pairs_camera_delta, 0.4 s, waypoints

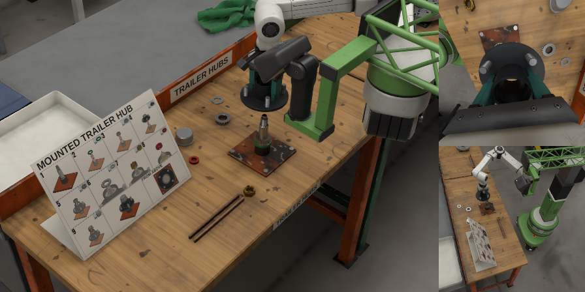R 128 -155 1774, -1 73 68, -77 -44 47, 63. Base. Camera 1280, 0 -74 -68

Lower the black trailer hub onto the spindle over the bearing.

position x=+0 y=+26 z=-40 rotation rx=-0.3 ry=+1.1 rz=+0.9 grip=-12
